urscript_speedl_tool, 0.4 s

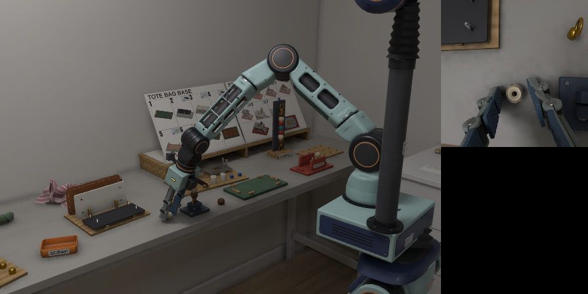R -176 648 1374, -34 92 21, 55 1 84, 40. Base. Camera 677, 0 30 95, 100 1 0

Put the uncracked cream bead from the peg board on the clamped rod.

speedl(in_tool([0.019, 0.002, -0.044, 0.00, 0.00, 0.00]), a=5)
rq_move(182)
set_base([0.000, 0.000, 0.000])
